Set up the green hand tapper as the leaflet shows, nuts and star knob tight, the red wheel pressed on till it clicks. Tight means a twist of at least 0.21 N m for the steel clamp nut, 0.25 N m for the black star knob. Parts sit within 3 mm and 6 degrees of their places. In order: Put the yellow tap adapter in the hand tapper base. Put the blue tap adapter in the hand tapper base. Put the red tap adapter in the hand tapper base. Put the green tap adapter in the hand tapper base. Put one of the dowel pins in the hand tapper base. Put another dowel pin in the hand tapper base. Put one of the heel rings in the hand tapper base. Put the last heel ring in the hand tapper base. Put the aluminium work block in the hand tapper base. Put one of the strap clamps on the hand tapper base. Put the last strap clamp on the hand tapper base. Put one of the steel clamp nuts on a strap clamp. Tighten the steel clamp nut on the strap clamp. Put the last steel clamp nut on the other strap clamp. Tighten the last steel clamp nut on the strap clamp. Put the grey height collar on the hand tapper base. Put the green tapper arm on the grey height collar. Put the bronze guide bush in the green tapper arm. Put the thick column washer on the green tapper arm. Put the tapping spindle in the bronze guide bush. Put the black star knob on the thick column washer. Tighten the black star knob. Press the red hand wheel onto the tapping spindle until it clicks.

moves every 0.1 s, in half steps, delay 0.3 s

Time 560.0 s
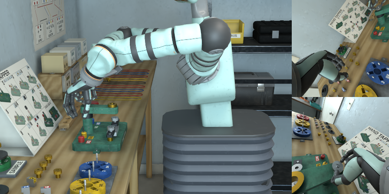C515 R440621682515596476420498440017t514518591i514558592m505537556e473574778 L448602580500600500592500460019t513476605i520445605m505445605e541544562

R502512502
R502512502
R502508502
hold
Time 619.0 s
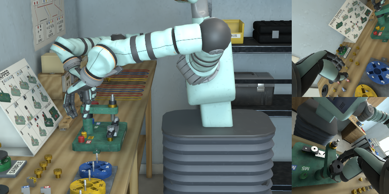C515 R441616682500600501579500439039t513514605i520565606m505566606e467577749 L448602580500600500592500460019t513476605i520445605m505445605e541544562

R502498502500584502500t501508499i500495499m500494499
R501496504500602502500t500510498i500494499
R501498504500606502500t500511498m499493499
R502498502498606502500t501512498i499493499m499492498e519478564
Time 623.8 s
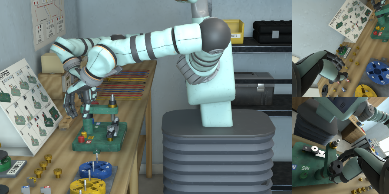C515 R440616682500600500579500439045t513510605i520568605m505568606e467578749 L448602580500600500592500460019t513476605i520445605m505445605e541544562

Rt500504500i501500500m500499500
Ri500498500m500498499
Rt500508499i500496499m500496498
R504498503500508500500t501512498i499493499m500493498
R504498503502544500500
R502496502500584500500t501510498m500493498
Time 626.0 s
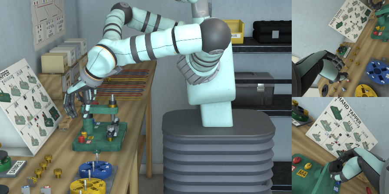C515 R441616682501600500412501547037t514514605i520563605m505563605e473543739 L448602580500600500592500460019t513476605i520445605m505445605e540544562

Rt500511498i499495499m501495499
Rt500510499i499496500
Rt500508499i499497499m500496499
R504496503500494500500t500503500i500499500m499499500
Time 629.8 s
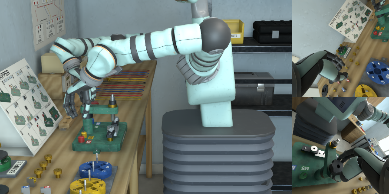C515 R440616682500600501575500433037t513514604i520564605m505565605e467578753 L448602580500600500592500460019t513476605i520445605m505445605e541544562

R502496502498604502500e517476562
R502496502498604502500
R502498502498604502500
R504496503498604500500
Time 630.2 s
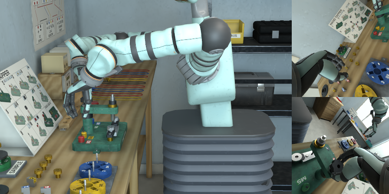C515 R441617682500600502507502400037t513515604i520564605m505565605e470575770 L449602581500600500592500460019t513476605i520445605m505445605e541544562

R504496503498606500500
R502496502500606502500
R502496502502606502500
R502496502502606502500
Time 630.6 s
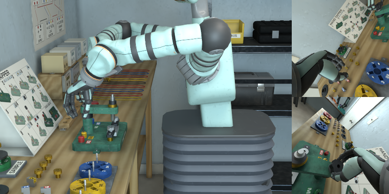C515 R441617682501600501433501426037t513515604i520564605m505564605e471562770 L448602580500600500592500460019t513476605i520445605m505445605e541544562

R502496502502604502500
R502496502502604502500
R502496502502606502500
R502496502502600500500
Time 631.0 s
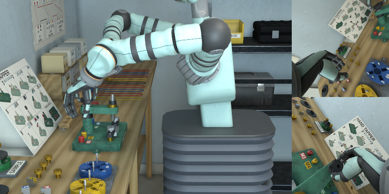C515 R441617682501600500401501488037t513514604i520564605m505564605e471552757 L448602580500600500592500460019t513476605i520445605m505445605e541544562

R504496503502562500500
hold
hold
hold
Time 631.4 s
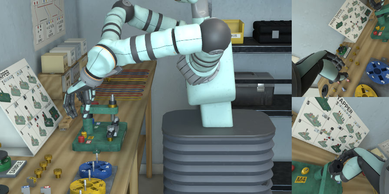C515 R441617682500600500425500566037t512514604i520563605m505564605e475541732 L448602580500600500592500460019t513476605i520445605m505445605e540544562

R502496502502494500500t502510499i499496499m500495499
R502496502502482500500t500503500i500499500m500498500
R501496504500448500500t499500500i500501500m500501500
R502498502500414500500t499499500i500501500m500502500
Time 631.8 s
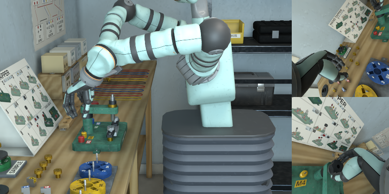C515 R441617682500600500426500568037t513514604i520563605m505564605e476541732 L448602581500600500592500460019t513476605i520445605m505445605e541544562

R504498503500400500500t499498500i500502500m500502500
R503498505498398500500t499498500i500503500m500503500
R502498502498396500500t499496500i500505500m500504500
R502498502500396500500m500504500
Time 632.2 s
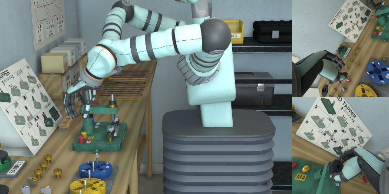C515 R441617682500600501404500526041t513512605i520565605m505565605e472547748 L448602580500600500592500460019t513476605i520445605m505445605e541544562

R504498503500396500500t500498500
R504498501498396498500i500501500
R502496502498396498500e505558538
R500496502498396500500
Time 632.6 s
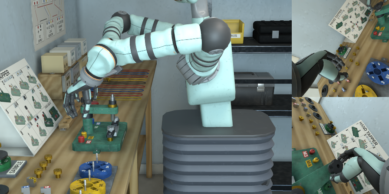C515 R441617682500600502414501450048t513509605i520570605m505569605e471560768 L448602581500600500592500460019t513476605i520445605m505445605e541544562

R500498502498398500500
R500498500498398498500
R502498500498396498500
R504498501498396498500
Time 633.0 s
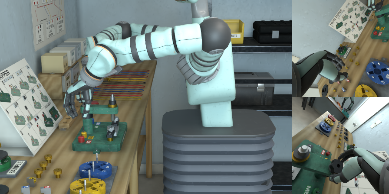C515 R441617682499600502476502403049t513508605i520570605m505570605e471572772 L448602581500600500592500460019t513476605i520445605m505445605e541544562

R504496501500396498500
R504496499500404498500
R504496499500442498500
R504496501502480500500
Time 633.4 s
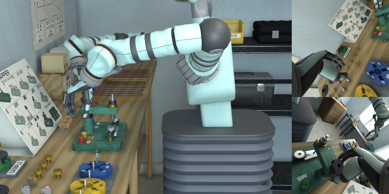C515 R440617682499600500553501415049t513508605i520570605m505570605e468579757 L448602580500600500592500460019t513476605i520445605m505445605e541544562

hold
hold
Rt500503500i500497500m500497500
Rt500505500i500495500m500495500
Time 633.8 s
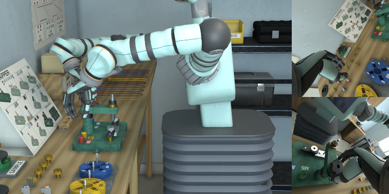C515 R441616682500600500580500440049t513508605i520570605m505570605e467578749 L448602580500600500592500460019t513476605i520445605m505445605e541544562

Rt500505500i500495500
Rt500505500i500495500m500495500
Rt500504500i500495500m501500500
Rt500499500i500499500m500499500
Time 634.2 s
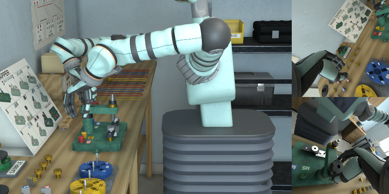C515 R441616682500600501580501439043t513511605i520567605m505567605e467578749 L448602580500600500592500460019t513476605i520445605m505445605e541544562

Rt500504500i500498500m500497499
Rt500509499i499496500m500494499
R502498502500508500500t500509499m500495499
R502498502500544500500t500509499i499494499m500494499
R502498502500584502500m500493499
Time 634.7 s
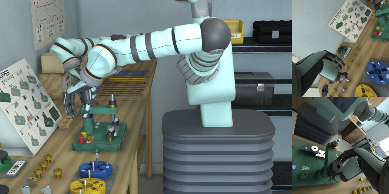C515 R441616682500600501579501439039t513514605i520565606m505566605e467578749 L448602580500600500592500460019t513476605i520445605m505445605e541544562

R501498504500602502500t501510498i499494499
R501498504498606502500t501512498i499493499m500493498e518496581
R499498504498606502500t502512498m499492498
R499498504498606502500
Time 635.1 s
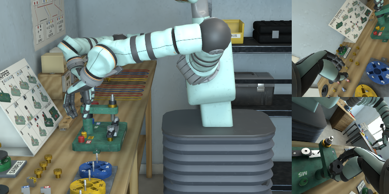C515 R441617682499600502537502407038t512515605i520564605m506565606e469578763 L449602581500600500592500460019t513476605i520445605m505445605e541544562

R501498504498604502500
R504498503498604500500
R502498502498606500500e497450475
R502498502500606502500
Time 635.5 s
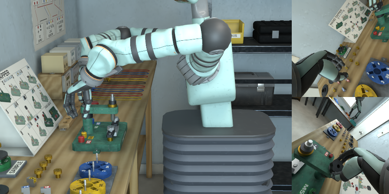C515 R441617682500600502467502406037t513515605i521565605m505565605e471573772 L449602580500600500592500460019t513476605i520445605m505445605e541544562

R502498502500606502500
R502498502500606502500
R502498502502606502500
R502496502502606502500
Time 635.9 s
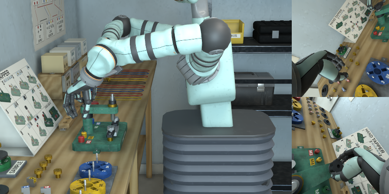C515 R441617682501600500405501468037t513515605i521564605m505564605e470558763 L448602580500600500592500460019t513476605i520445605m505445605e540544562

R501496504502604502500
R501496504502598500500
R502496502502560502500
R502496502500520502500t505513498m500496499
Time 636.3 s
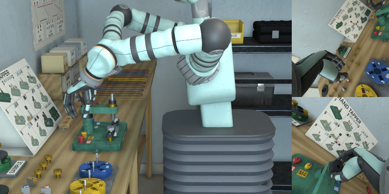C515 R441617682500600500412500547037t512514604i521564605m505563605e473545740 L448602580500600500592500460019t513476605i520445605m505445605e540544562

R502496502500504500500
hold
R502496502
Rt506510499i499496499m500497499
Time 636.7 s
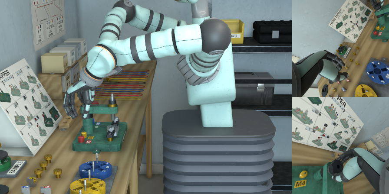C515 R441617682500600500427500569036t509514604i520563605m505563605e475542732 L448602581500600500592500460019t513476605i520445605m505445605e540544562

R502496502500494500500t502503500i500499500m500499500
R502496502500484500500t500499500i500501500m500501500
R502498502500456500500t500499500i500501500m500501500
R502498502500426500500t500498500i500502500m500502500
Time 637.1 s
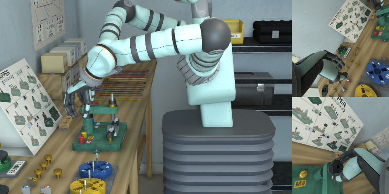C515 R441617682500600501426499567037t510514604i521564605m505563605e475542732 L448602580500600500592500460019t513476605i520445605m505445605e541544562

R502498502498412500500t499498500i500502500m500503500
R503498505498410498500t500495500i500505500m500505500
R503498505500412498500t501496500
R502498502498412500500t502498500
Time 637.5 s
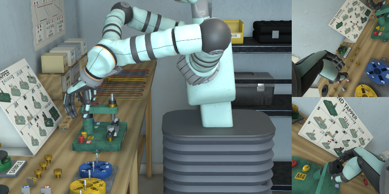C515 R440617682500600501403500524042t510511604i521566605m505565605e471547747 L448602580500600500592500460019t513476605i520445605m505445605e540544562

R502498500498410500500t502500500
R504498501498410500500t502501500
R504498501498410500500
R502498502498418500500
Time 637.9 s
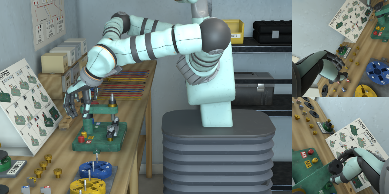C515 R440617682500600502410501457049t511508604i521570605m505570605e470559765 L448602581500600500592500460019t513476605i520445605m505445605e541544562

R500496502498450500500
R500496500498482500500i499500500
hold
R504498501
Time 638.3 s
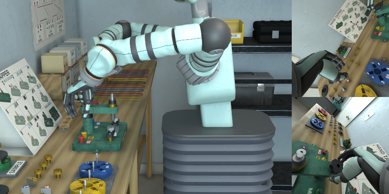C515 R440617682499600501447500415049t512508604i521570605m505570605e472567773 L448602581500600500592500460019t513476605i520445605m505445605e541544562

hold
hold
Rt501505500i500495500m501495500
hold
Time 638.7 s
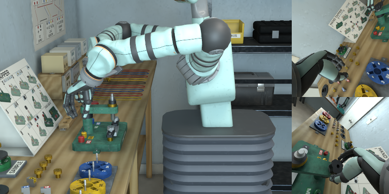C515 R440617682499600501448500415049t512508604i520570605m505570605e472568773 L448602580500600500592500460019t513476605i520445605m505445605e541544562

Rt500505500i500495500m500495500
Rt500504500i500495500m500495500
Rt500504500i501500500m500499500
Ri500498500m500498500
Rt501513498i500494499m500494498
Rt502521495i499489498m500490497
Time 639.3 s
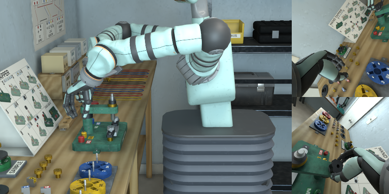C515 R440617682499600501448500415039t513513605i520566606m506565606e472568773 L448602580500600500592500460019t513476605i520445605m505445605e541544562

R504498503500516500500t502522495i499488498m499489497
R504496503500546500500t502523494i499486497m499487496
R504496503500566500500
R502496502500572500500
R502496502500574500500t506522495i497487498
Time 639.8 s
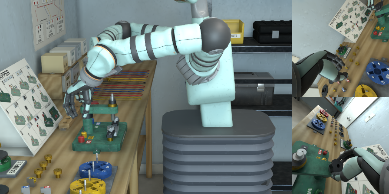C515 R441617682500600501435501424036t511516604i521565605m505564605e471565772 L448602581500600500592500460019t513476605i520445605m505445605e541544562

R502496502500574502500t508522495
R502496502500574502500t510523495
R502496502500574500500
R502496502500574500500t513523494
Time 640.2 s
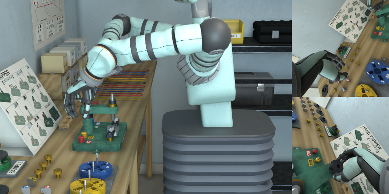C515 R441617682500600501405500470035t507516604i522563605m505563605e470557762 L449602580500600500592500460019t513476605i520445605m505445605e541544562

R504496501500574502500
R504496499500574502500t517524494i497488497m500492498
R503496494500574500500
R500494490500558500500t510520496i498490498
